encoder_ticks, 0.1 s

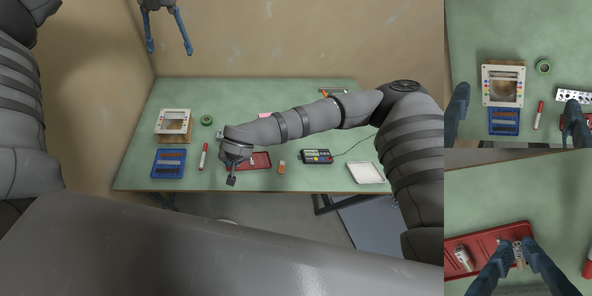R joints 87 14 -107 123 -145 95 -105, 375 25 42, 24 5 -97, -19 98 0, 12. L joints 111 38 -94 71 150 -130 84, 615 293 336, 0 0 -100, 6 -100 0, 124. Camera 89 13 593, 53 10 -84, 18 -98 0
3041,2202,825,3445,397,3125,852,12,3306,2483,976,2851,3749,569,3000,124

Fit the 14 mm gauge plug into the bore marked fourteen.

3032,2198,884,3410,449,3196,917,0,3306,2483,976,2851,3749,569,2999,124
